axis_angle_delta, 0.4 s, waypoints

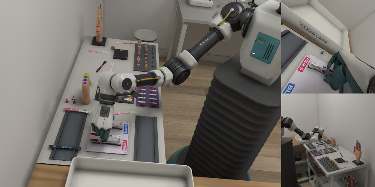R 638 -280 49, 0 0 -100, 80 60 0, 0, tips 17 36 106, 19 56 108, 7 44 66, -10 42 59, -22 41 53. Base. Camera 1121 244 854, -61 -49 -63, -69 72 11

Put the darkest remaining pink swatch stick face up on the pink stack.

position: 0.0 0.0 -1.0; rotation: -0.06 0.24 -0.97 0.1; thumb: 0.1 0.3 -0.1; index: 0.1 -0.4 -0.2; middle: 0.0 0.0 0.1; ring: 0.0 0.0 0.0; little: 0.1 0.0 -0.1
base: 0.0 0.0 0.0
